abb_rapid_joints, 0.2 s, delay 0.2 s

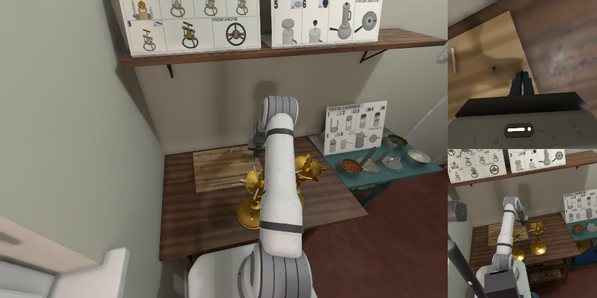R joints 18 59 82 0 32 -1, 680 -197 42, 11 -3 -99, -28 -96 0, 4. Torso joints 569. Base. Camera 4 134 823, 69 -14 -71, -19 -98 0
MoveAbsJ [17.6,59.5,81.9,0.2,31.8,-1.4], vmax, fine, tool0;
g_MoveTo 3.9;
Set_torso [569.5];
Set_base [0.0,0.0,0.0];

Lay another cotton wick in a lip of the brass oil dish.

MoveAbsJ [15.8,45.0,95.7,0.2,35.0,-2.2], vmax, fine, tool0;
g_MoveTo 0.1;
